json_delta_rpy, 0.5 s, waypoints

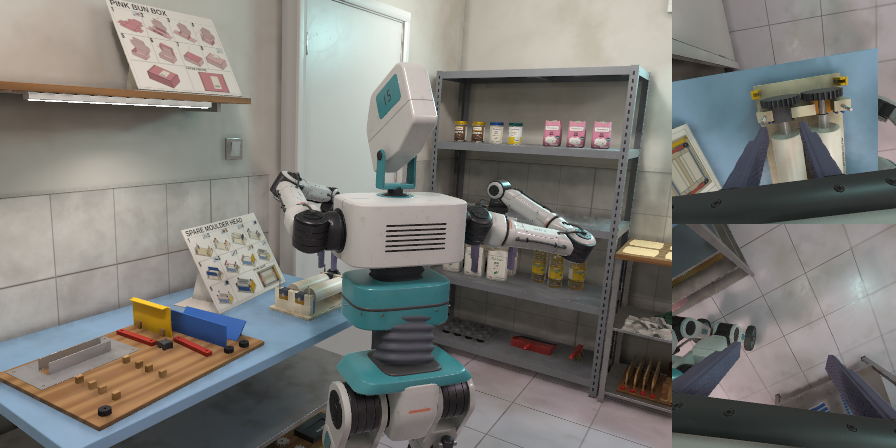R 220 -439 172, 0 0 -100, 0 -100 0, 128. L 563 25 112, 0 0 -100, -82 -57 0, 46. Base. Camera -1252 620 635, 93 -32 -19, -32 -95 3

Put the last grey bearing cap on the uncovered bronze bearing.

{"right": {"position": {"x": 0.1, "y": 0.0, "z": -0.1}}, "left": {"position": {"x": -32.8, "y": 60.8, "z": 43.5}, "rotation": {"roll": -0.3, "pitch": 0.1, "yaw": -9.6}}, "base": {"forward": -0.1, "left": 0.1, "turn_left": 0.0}}
